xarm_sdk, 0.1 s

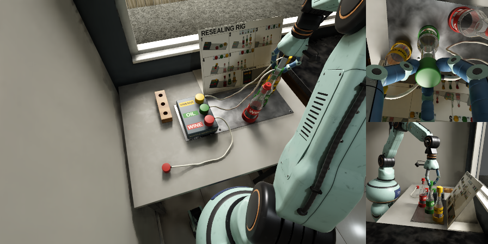R 436 -325 216, 0 -1 -100, 38 92 -1, 26, tips 0 -20 145, 20 11 145, -17 11 145. Base. Head -17 59. Camera 32 192 698, 50 -15 -86, -29 -96 0
arm.set_servo_cartesian([435.8, -324.6, 216.2, -179.4, 0.3, 157.5])
arm.set_gripper_position(156)
arm.move_thumb(0.0, -19.9, 145.5)
arm.move_index(20.1, 10.8, 144.9)
arm.move_middle(-17.0, 11.1, 144.7)
base.move(0.0, 0.0, 0.0)
head.move(-16.6, 58.9)

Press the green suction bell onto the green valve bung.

arm.set_servo_cartesian([436.1, -323.6, 202.7, -179.6, -0.1, 157.5])
arm.set_gripper_position(67)
arm.move_thumb(0.0, 3.3, 133.1)
arm.move_index(-8.8, -6.4, 126.7)
arm.move_middle(10.1, -4.9, 126.7)
